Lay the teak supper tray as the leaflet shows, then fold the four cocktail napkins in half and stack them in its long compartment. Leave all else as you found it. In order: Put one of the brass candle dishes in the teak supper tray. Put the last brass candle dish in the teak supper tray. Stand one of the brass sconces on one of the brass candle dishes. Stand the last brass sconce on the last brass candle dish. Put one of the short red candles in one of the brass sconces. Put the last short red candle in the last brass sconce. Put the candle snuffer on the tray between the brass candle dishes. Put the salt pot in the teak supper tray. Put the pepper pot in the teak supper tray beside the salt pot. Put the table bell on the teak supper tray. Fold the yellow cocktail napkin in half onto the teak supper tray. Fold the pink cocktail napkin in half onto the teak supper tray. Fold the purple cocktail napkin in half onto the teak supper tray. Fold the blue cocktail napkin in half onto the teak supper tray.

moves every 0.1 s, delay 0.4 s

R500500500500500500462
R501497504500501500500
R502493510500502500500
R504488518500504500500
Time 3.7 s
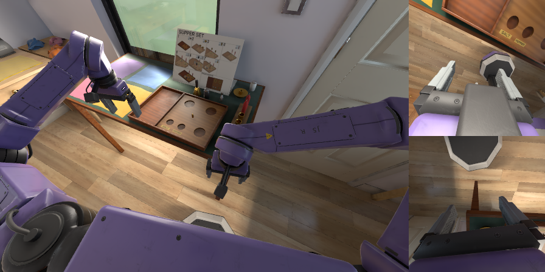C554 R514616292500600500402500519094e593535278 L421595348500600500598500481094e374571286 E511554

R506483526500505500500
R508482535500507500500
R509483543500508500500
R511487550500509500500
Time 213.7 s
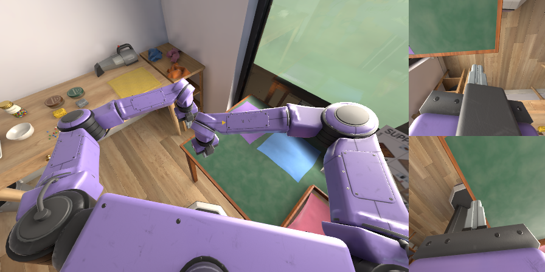C558 R498642316500600500589500546000e578565299 L477642356501600500411501455000e405586314 E510558

B551500500
B558500500
B557500500
B551500500
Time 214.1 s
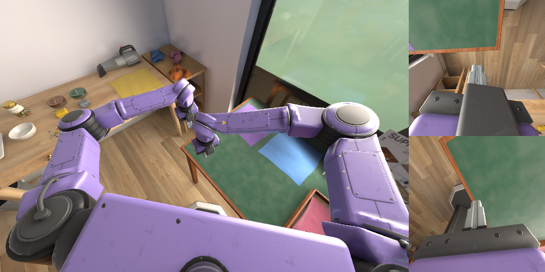C557 R498642317500600500589500546000e577566299 L478641357501600501411501455000e405586314 E510558

B539500500
B523500500
B508500497
B500500486
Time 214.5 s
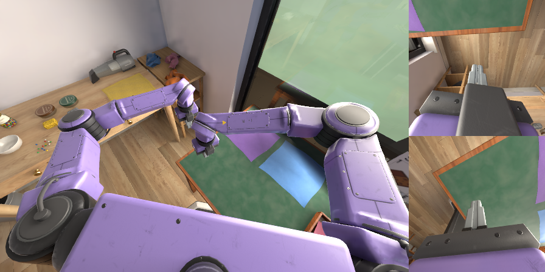C558 R498642315500600499589501545000e577565295 L477642355500600500411500455000e404586310 E510558

B499500469
L502499499 B499500451
R503501502 B500500438
L503501502 B500500430
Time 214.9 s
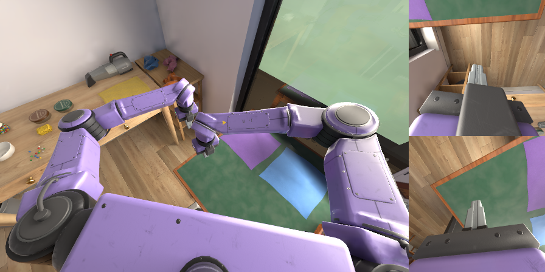C558 R498642315500600499589501545000e577565298 L478642355500600500411500455000e405586312 E510558

R502499499500501500500 B500500426
L501499498 B500500426
B500500430
R500500500 B500500439
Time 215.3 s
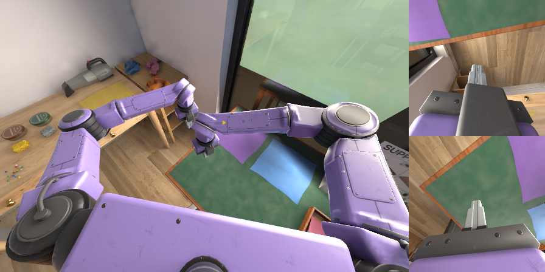C558 R498642316500600499589500545000e576565300 L478642356501600500411500455000e403586311 E510558

B500500451
L499500500 B500500466
R498500500 B500500483
L498499499
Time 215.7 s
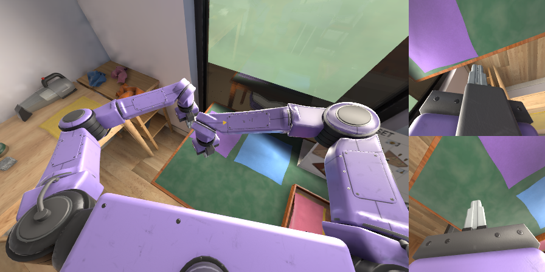C558 R498642316500600500589500545000e576565301 L478642356500600500411500455000e403586312 E510558

R497500500500499500500 L497499500
hold
hold
hold
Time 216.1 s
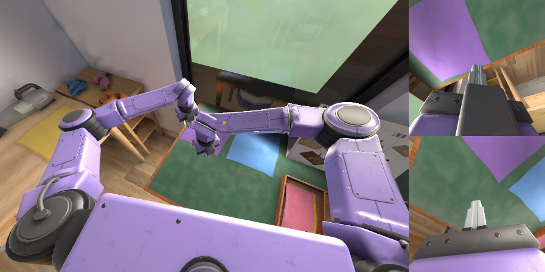C558 R498642316500600500589500545000e577565299 L478642356500600500411500455000e405586314 E510558

R504501506500497500540 L501501503500497500540
R508502513500494500540 L501502507500494500540
R514504522500491500535 L502504512500491500526
R519505528500488500500 L503505516500488500500
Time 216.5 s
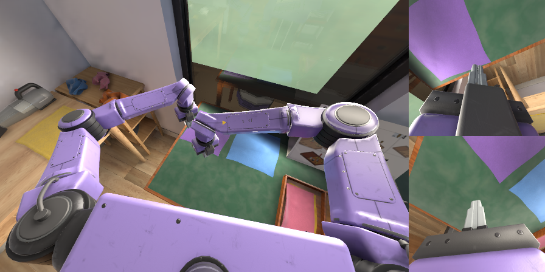C558 R498642316500600499589500545000e577565299 L478642356501600500411500455000e405586314 E510558

R524506535500485500500 L504506520500486500500
R527508540500482500500 L504507523500483500500
R528509544500481500500 L505509525500481500500
R529511547500480500500 L505511526500480500500
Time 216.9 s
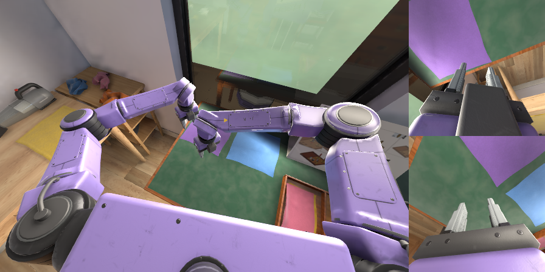C558 R500643320500600499586501551047e578565299 L478643358501600500414500449047e406586314 E510558

R529514548500480500500 L506513527500480500500
R529516550501480500500 L507515527500480500500
R528518550501480500500 L508517526501480500500
R527520549501480500500 L508520525501480500500
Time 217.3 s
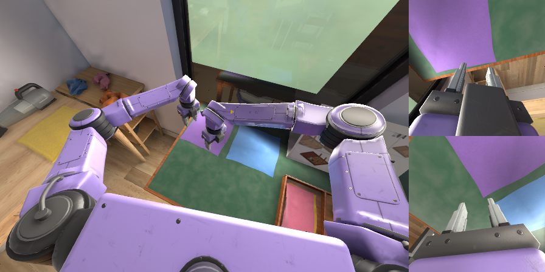C558 R508645332500600499575501566047e581566298 L479645365500600500424500435047e410587316 E510558

R524525544501482500500 L508526523501482500500
R520530537501485500500 L507532520500484500500
R514535526501489500500 L505536514500489500500
R508535515 L503535508
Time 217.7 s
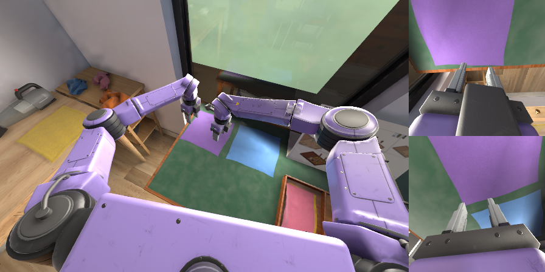C558 R517650347500600499560501580047e580568298 L481650373500600499440500420047e417590318 E510558

R503532507 L501531503501497500500
R500526502 L500525501
R500517500 L500517500
hold
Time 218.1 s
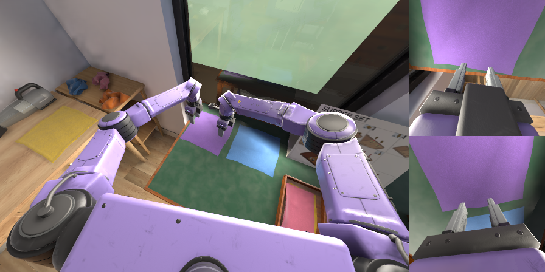C558 R523659358500600499547501589047e576574299 L483659379500600499453499412047e425593318 E510558

hold
hold
hold
R499504499 L500503499
